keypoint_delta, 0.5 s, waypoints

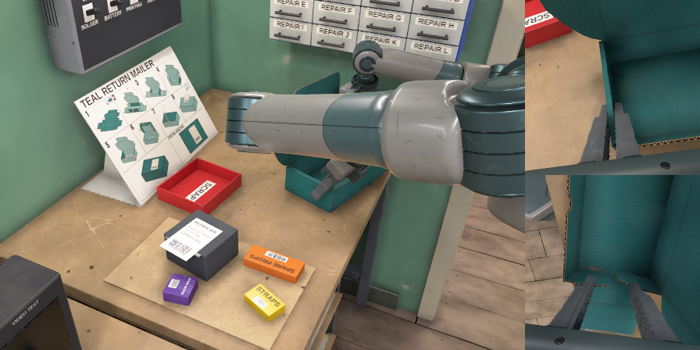R 282 717 1218, 5 100 4, -74 1 68, 56. L 155 751 1034, -38 86 33, 68 2 73, 8. Base. Camera 794, 1 56 83, 100 -2 0

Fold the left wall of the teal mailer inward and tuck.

R466477456449500475493499482 L471500471497502493503502500 B500500500
